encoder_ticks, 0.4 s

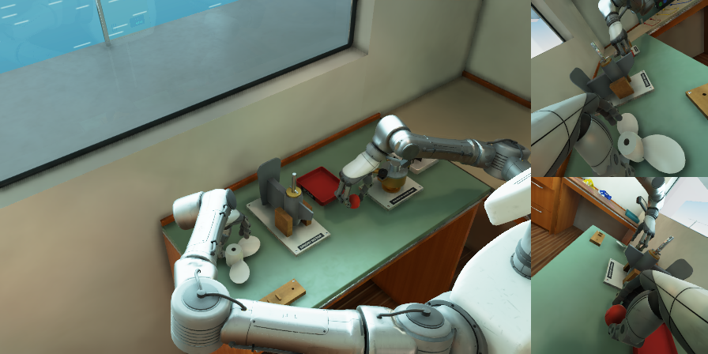R joints 52 51 -41 117 82 -72 -7, 590 -116 67, 0 0 -100, 27 96 -1, 28, tips 15 29 134, 27 73 135, 7 73 135, -11 46 60. L joints 79 71 -79 97 120 -51 -41, 660 266 74, -1 0 -100, -29 96 0, 79, tips 11 -3 134, 25 -98 136, 6 -99 136, -11 -44 71. Torso joints 664. Camera -140 721 1123, 61 -43 -66, -59 -80 -2
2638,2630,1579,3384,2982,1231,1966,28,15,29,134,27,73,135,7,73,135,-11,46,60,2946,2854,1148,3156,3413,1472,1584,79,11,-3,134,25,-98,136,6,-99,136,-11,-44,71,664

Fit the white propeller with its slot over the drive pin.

2638,2630,1579,3384,2982,1230,1967,13,11,44,130,25,67,133,7,65,132,-11,46,60,2942,2848,1126,3152,3415,1495,1570,56,13,-16,134,25,-88,136,6,-87,136,-11,-44,71,664
